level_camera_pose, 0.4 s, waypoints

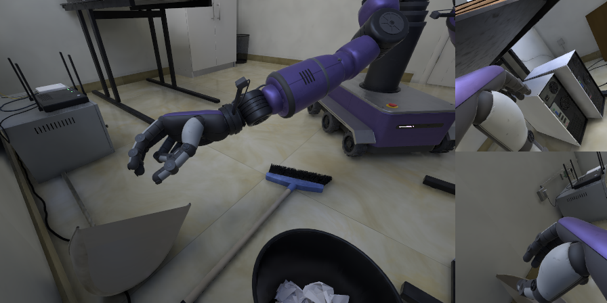R -200 321 411, -47 39 -79, -87 -6 48, 46, tips 27 46 218, 41 118 220, 11 118 220, -17 70 115, -37 68 105. L 858 177 657, 2 91 -42, -4 42 91, 168, tips 26 18 216, 37 -182 218, 7 -183 219, -22 -184 213, -49 -181 180. Camera 656, -1 55 83, 100 2 0
R450580353453539421413494548046t500500500i500500500m500500500r500500500l500500500 L714544414502591458496542591168t500500500i500500500m500500500r500500500l500500500

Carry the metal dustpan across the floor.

R464587359445555437426502567046m500501500r500500499
